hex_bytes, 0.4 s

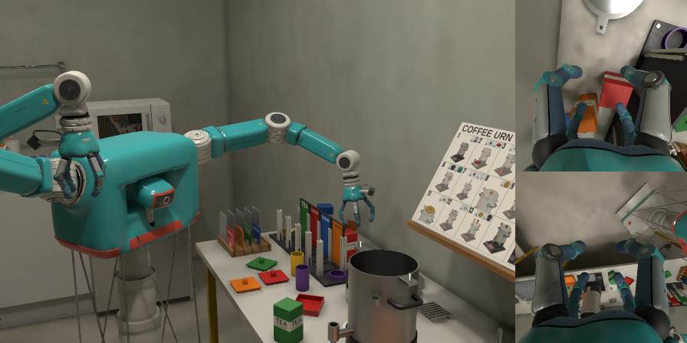R -377 306 1107, 0 100 0, 57 0 82, 60, tips 0 -37 123, 36 0 123, 0 36 123, -36 0 123. L 338 634 1802, 15 98 -14, -18 -11 -98, 73, tips 0 43 124, 43 0 123, 0 -43 123, -43 0 123. Base. Camera 784, -1 24 97, 100 2 0

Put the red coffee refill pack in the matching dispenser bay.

8008008008008008008718008008008008008008008008008008008007947F47E06E76E4B506BE800800800800800800800800800800800800800800800
